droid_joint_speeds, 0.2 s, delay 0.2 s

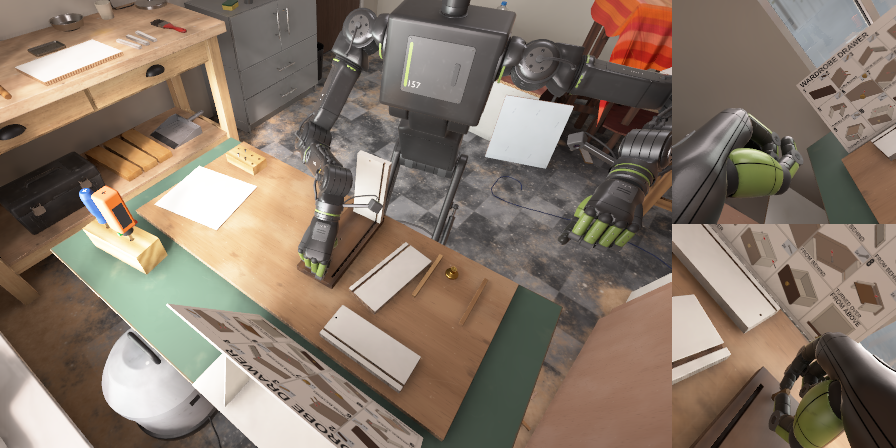R joints 36 13 -38 90 11 -76 33, 575 -81 862, 7 0 -100, 99 10 6, 0, tips 18 36 106, 19 54 107, 7 45 64, -10 42 57, -21 41 52. L joints 37 90 -34 117 67 -28 26, 508 356 1105, 49 -13 -86, -83 23 -51, 0, tips 35 -65 102, 20 -42 64, 5 -40 64, -10 -38 59, -22 -38 55. Torso joints 446. Base. Camera 1025 149 1594, -61 -27 -74, -42 91 1

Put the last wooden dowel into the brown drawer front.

[-0.03, -0.01, -0.01, -0.07, -0.02, 0.08, 0.00, 1.00, 0.000, 0.000, 0.000, 0.000, 0.000, 0.000, 0.000, 0.000, 0.000, 0.000, 0.000, 0.000, 0.000, 0.000, 0.000, 0.00, -0.02, 0.00, -0.01, 0.01, -0.01, -0.02, 1.00, 0.000, 0.000, 0.000, 0.000, 0.000, 0.000, 0.000, 0.000, 0.000, 0.000, 0.000, 0.000, 0.000, 0.000, 0.000, 0.000, 0.000, 0.000, 0.00]
